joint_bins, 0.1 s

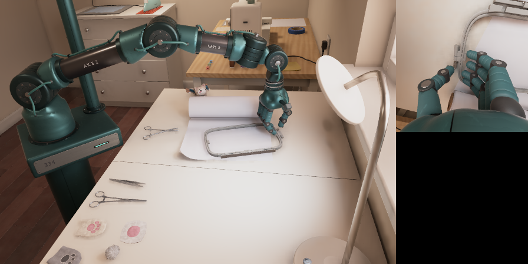R joints -57 68 43 0 65 166, 452 669 35, 3 4 -100, -31 -95 -5, 19, tips 0 -26 144, 35 17 147, 12 16 147, -12 6 145, -35 8 147. Camera 1150 -55 634, -73 43 -53, 54 84 -7

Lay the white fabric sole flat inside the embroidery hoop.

128 119 142 129 122 125 68 128 125 128 128 131 128 128 131 128 128 130 128 128 129 128
